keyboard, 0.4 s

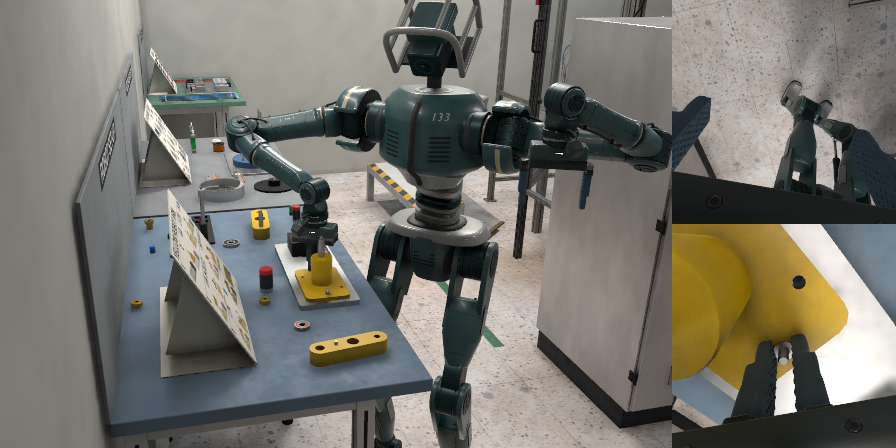R -52 722 1604, 0 100 1, -96 0 27, 14. L 448 439 1312, 0 100 0, -98 0 19, 110. Base. Camera 1608, 0 35 94, 100 0 0

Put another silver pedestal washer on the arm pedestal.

R> r3 z10
